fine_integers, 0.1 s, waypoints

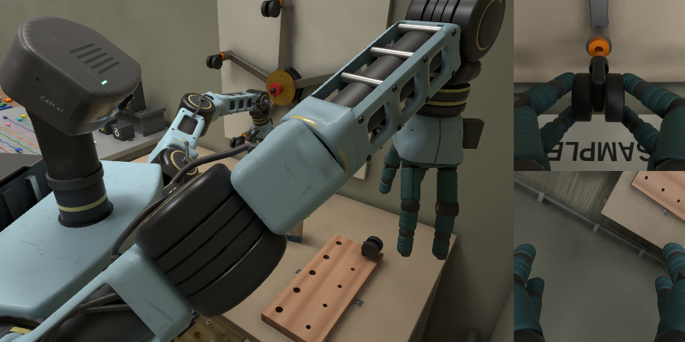R 474 35 459, 0 0 -100, 0 100 0, 112, tips 19 -66 131, 19 66 131, -19 66 131, -19 -66 131. L 202 842 161, 16 25 -96, -86 51 0, 36, tips 19 25 130, 19 -27 131, -19 -27 131, -19 25 131. Base. Camera 343 -362 715, -13 88 -46, 99 15 -1
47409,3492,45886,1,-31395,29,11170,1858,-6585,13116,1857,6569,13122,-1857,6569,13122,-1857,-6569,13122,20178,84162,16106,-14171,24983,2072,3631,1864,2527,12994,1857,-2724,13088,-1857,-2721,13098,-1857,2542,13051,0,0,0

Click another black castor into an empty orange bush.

47392,3461,45844,11,-31406,14,11170,1858,-6583,13116,1857,6567,13123,-1857,6567,13123,-1857,-6567,13123,20192,84202,15205,-14255,24835,2003,2197,1859,-471,11691,1857,1850,10409,-1857,1947,10377,-1857,-1817,10513,31,16,-4
